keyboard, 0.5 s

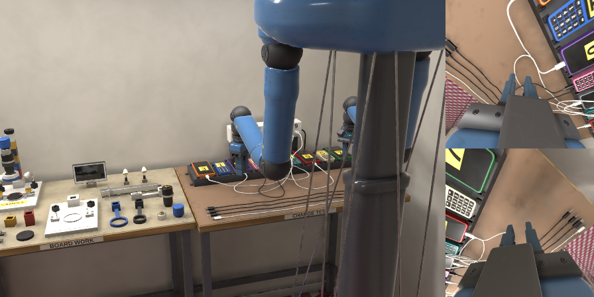R 502 703 1792, 0 100 -1, 86 0 -52, 26. L 55 701 1680, 0 100 0, 51 0 86, 21. Base. Camera 1608, -1 34 94, 100 3 0

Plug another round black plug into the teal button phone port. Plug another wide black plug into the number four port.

B -9 -37 0.0
